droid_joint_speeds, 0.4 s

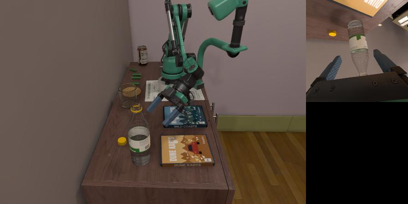R joints -67 30 132 -52 69 74, 284 329 142, 82 5 -58, -6 100 0, 76. Camera 555 783 527, -41 -74 -54, -86 51 -4

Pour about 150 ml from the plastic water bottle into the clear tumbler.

[0.00, 0.18, 0.14, -0.13, -0.05, 0.05, 0.00]
